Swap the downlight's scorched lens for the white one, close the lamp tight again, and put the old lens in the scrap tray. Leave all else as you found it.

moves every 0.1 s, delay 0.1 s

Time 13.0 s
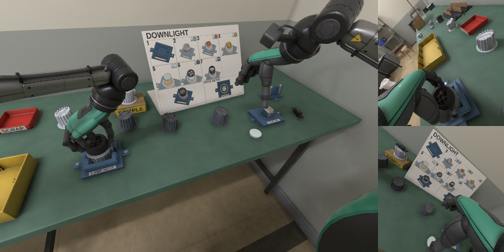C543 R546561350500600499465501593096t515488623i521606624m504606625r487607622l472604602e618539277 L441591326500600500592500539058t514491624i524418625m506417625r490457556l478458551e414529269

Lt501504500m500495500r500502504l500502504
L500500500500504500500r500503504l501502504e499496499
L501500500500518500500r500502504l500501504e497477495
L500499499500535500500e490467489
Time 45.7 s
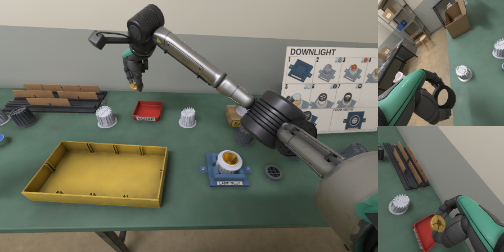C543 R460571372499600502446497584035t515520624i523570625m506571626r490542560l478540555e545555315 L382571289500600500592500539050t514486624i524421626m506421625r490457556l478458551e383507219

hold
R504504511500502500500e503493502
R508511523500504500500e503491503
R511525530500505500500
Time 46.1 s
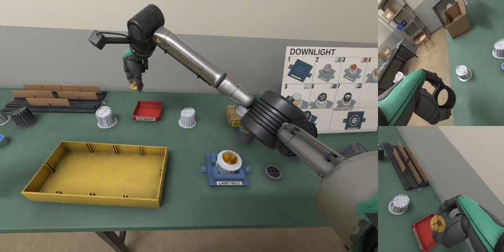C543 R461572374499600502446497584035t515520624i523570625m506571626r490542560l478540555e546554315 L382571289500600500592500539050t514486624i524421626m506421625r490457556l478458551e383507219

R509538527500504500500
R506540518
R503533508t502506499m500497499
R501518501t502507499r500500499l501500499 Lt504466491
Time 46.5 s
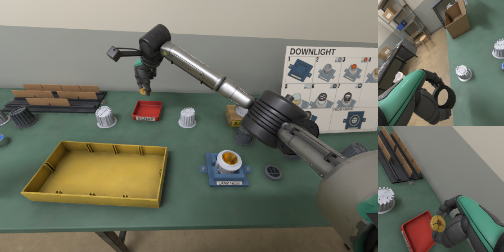C543 R464585384499600502451498587035t514520624i523570625m506571626r490542560l478540555e546555315 L382571289500600500592501539050t514486624i524421626m506421625r490457556l478458551e383507218

Rt502505499
Rt500505499l501500500
R500500500m500498500
Rr500500501
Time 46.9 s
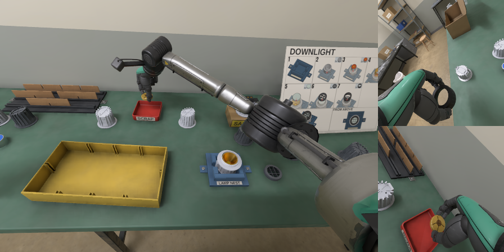C543 R465589385499600502451497587035t516520624i523570625m506571625r490542560l479540554e546557314 L382571289500600500592500539050t515486624i524421626m506421625r490457556l478458551e383507219

R500505497
R501513490
R501521487
R501525489
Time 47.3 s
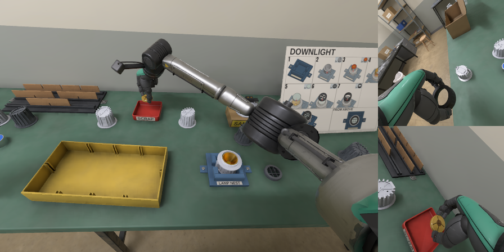C543 R465592383499600502451497587035t515520624i523570625m506571626r490542560l479540555e547558314 L382571289500600500592500539050t516486624i524421626m506421625r490457556l478458551e383507219

R501525494
R500523497
R500516499t500503500i500499500m500499500
R500507500t500499500i500499500m500499500
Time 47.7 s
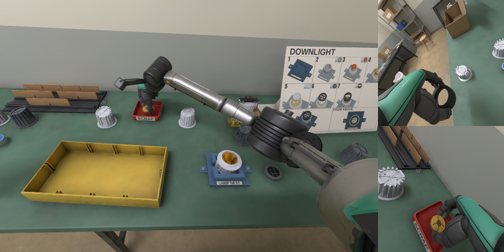C543 R465602380499600502451497587035t515520624i523570625m506571626r490542560l479540555e550563312 L382571289500600500592500539050t516486624i524421626m506421625r490457556l478458551e383507219

Ri500501500m500501500
Rt500498500i500502500m500502500
Rt500498500i500503500m500503500
Rt500497500i500503500m500503500
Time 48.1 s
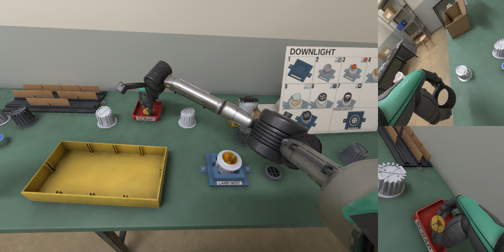C543 R465604380499600502451497587038t515518624i524571626m506572626r490542560l479540555e550563312 L382571289500600500592500539050t516486624i524421626m506421625r490457556l478458551e383507219

Rt500495500i500507500m500507500r500500502l500500502
Rt500497500m500506499 Lt502466491i498517497
hold
Rr500500502l500500502
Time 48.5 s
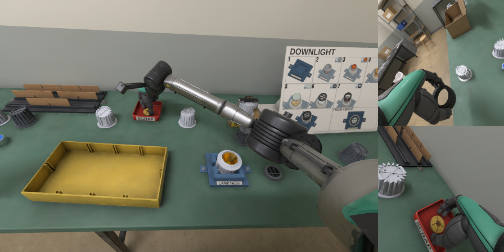C543 R465604380499600502451497587049t515514624i524578626m506578626r490542562l479540556e550563312 L382571289500600500592500539050t515486624i524421626m506421625r490457556l478458551e383507219

R500493500e499501499
R500481500r499500502l500500502
R500472499
R501469500r500499501
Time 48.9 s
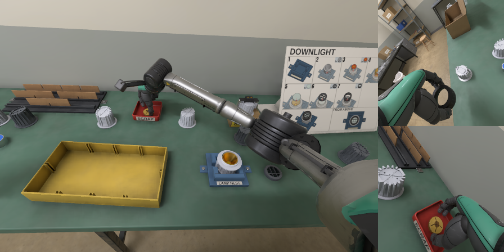C543 R465601380499600502451497587050t515514624i524579626m506580625r490542564l479540558e549563312 L382571289500600500592500539050t515486624i524421626m506421625r490457556l478458551e383507219

R501476500l500499501
R500487500r500499501
Rr500499501
hold
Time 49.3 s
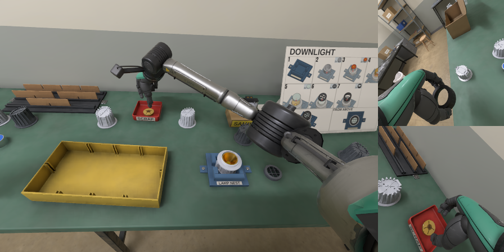C543 R465591380499600502451497587050t515514624i524579626m506580625r490541565l478539559e549559314 L382571289500600500592500539050t515486624i524421626m506421625r490457556l478458551e383507219

Lt501466491
hold
hold
Rt500499500i500502500m500499500
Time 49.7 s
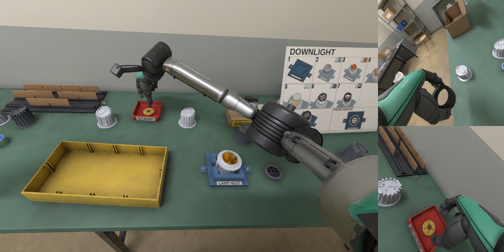C543 R465591380499600502451497587050t515514624i524579626m506580625r490540566l478539559e549559314 L382571289500600500592500539050t514486624i524421626m506421625r490457556l478458551e383507219

Rt500494501i498508501m499490497
Rt500485501i495517501m499471479
Rt500479500i494521499m500466459
Rt500480498i494518497m500477460
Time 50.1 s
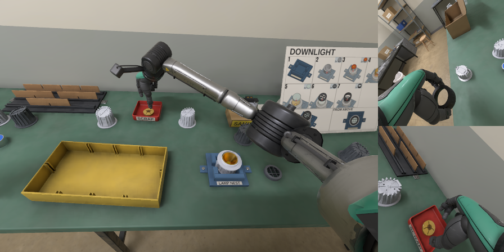C543 R465591380499600502451497587056t515504625i521592627m505559614r490540566l478539559e549559314 L382571289500600500592500539050t514486624i524421626m506421625r490457556l478458551e383507219

Ri496510497m501491473
Rm501499488
Rm501499494
Rm500500496
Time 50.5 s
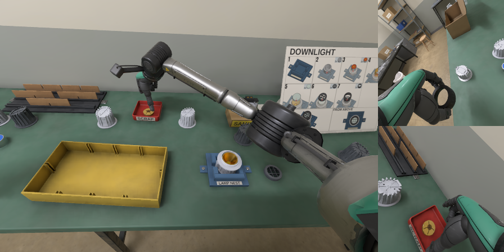C543 R465591380499600502451497587071t515488623i516605624m506544577r490540566l478539559e549559314 L382571289500600500592500539050t514486624i524421626m506421625r490457556l478458551e383507219

R500493500t500505501i499495501
R500480500t500511501i499489501
R503466497500501500500t500512501i500488501
R509457492t500511499i500491500
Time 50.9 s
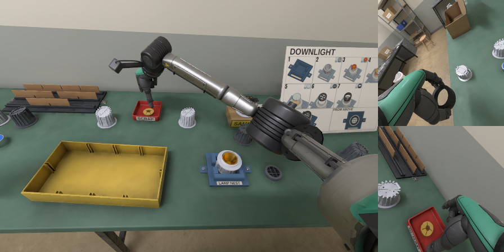C543 R465587380499600502451497587060t515496624i515596626m506544575r490540566l478539559e549558314 L382571289500600500592500539050t514486624i524421626m506421625r490457556l478458551e383507219

R519460484500502500500t500510494i500490491e517493503
R530469476500503500500t500512486i500489485e529500499
R539483469499504500500t501511488i501491489e540506495
R545492465499504500500t500505498i500498500m500500498r500500499l501500499e547507492
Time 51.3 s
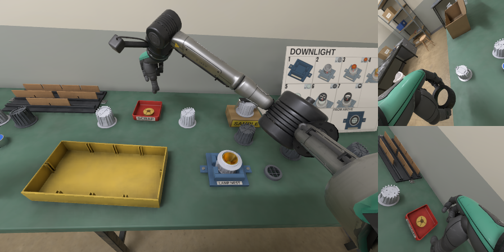C543 R474572373499600503454497589037t515511616i515581615m506544575r490540566l478539559e556555315 L382571289500600500592500539050t514486624i524421626m506421625r490457556l478458551e383508219

R547500462499504500500t500501496i500500497m500500499r500500501l501500500e549509488
R547501462499504499500t500502495i501497494r500501500e549507485
R546500462499504499500t500505493i501494492m500500498r500500498l500500498
R545501462499504499500t500504497m500500497r500500497
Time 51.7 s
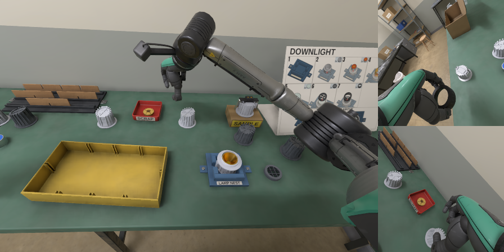C543 R492571358498600503459496591031t516515610i516579610m506544573r490541566l479539559e575558310 L382571289500600500592500539050t514486624i524421626m506421625r490457556l478458551e383507218

R541501465499504499500t500498500i500502500m500500501r500500501l500500501
R534501472r500500502l500500502
R522501482499502500500 Lt503466492
R510501492t500499500
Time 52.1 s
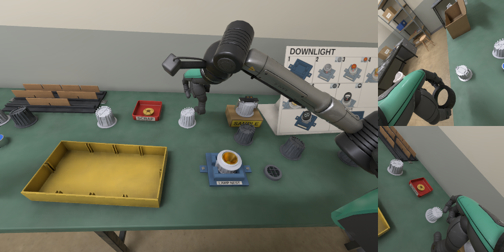C543 R507571346499600503463496593031t516515609i516579609m506544574r490540566l479539559e593556303 L382571289500600500592500539050t514486624i524421626m506421625r490457556l478458551e382507219

R502500498
hold
hold
hold
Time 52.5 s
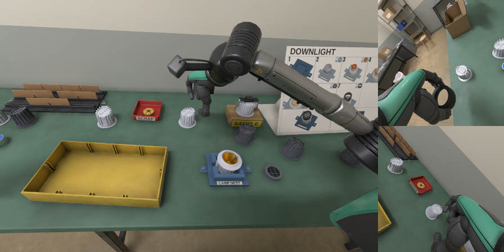C543 R509571344499600503464497593032t516514608i516579609m506544574r490540566l478539560e596555301 L382571289500600500592500539050t514487624i524422626m506421625r490457556l478458551e383507218

B497496496
B492489488
B486480478
B480473470
B475466463
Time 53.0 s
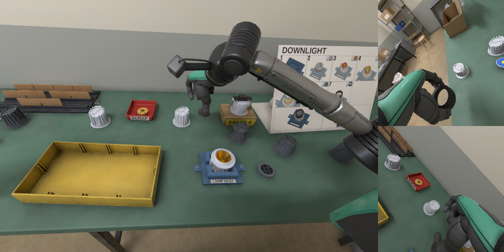C543 R509571344500600503464497593032t516514608i516579609m506544574r490540566l478539560e597555301 L383572289500600500592500539050t514487624i524422626m506421625r490457556l478458551e384507218

B471462458
B468459454
B467458452
B467458452
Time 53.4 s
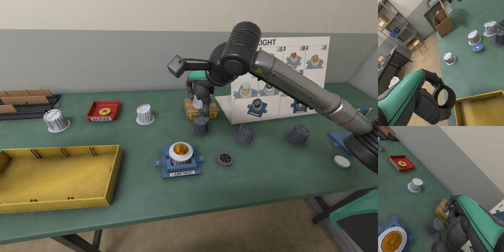C543 R509571344499600503464497593032t516514608i516579609m506544574r490540566l478539560e595555300 L382571289500600500592500539050t514487624i524422626m506421625r490457556l478458551e383507218

Lt504466491 B469459454
B471462458
B476468464
B481475471
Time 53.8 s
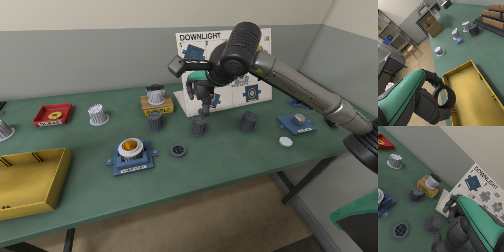C543 R508571344499600503464497593032t516514608i516579609m506544574r490540566l478539560e595555301 L382571289499600500592501539050t515487624i524421626m506421625r490457556l478458551e382507219

B487482479
B492489488
hold
hold
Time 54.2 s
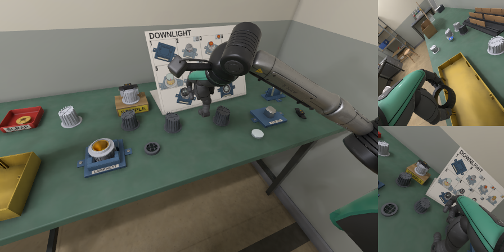C543 R508571344499600503464497593032t516514608i516579609m506544574r490540566l478539560e595555301 L382571289499600500592501539050t515486624i524421626m506421625r490457556l478458551e382507219

hold
R512501503500501500500
R529503506500503500500
R545504509500504500500
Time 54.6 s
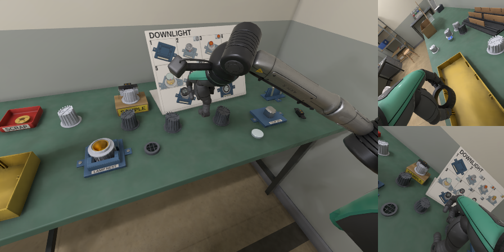C543 R510571345499600503465497593032t516514608i516579609m506544574r490540566l478539560e597555300 L383571289500600500592500539050t515486624i524421626m506421625r490457556l478458551e383507218

R552505511500505500500
R556506512500506500500
R557506512500506500500
R558506512500505500500
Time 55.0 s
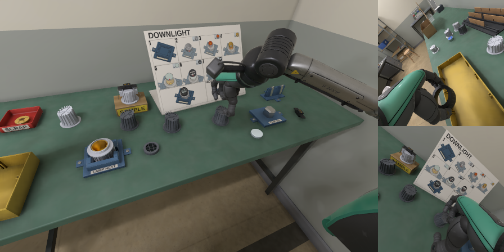C543 R529574349499600503471497596032t516514608i516579609m506544574r490540566l478539560e612544287 L382571289500600500592500539050t515486624i524421626m506421625r490457556l478458551e382507219

R558506513500505500500
R558508513500506500500
R555513512500506500500
R546526510500505499500
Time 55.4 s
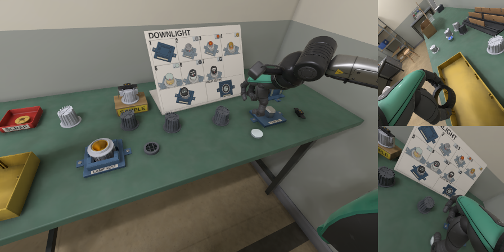C543 R553577354499600503478497598032t516514608i516579609m506544574r490540566l478539560e621524270 L382571289500600500592500539050t515486624i524421626m506421625r490457556l478458551e382507219

R535538508500504499500
R521540505500502500500 Lt502466492
R509533502
R501519500
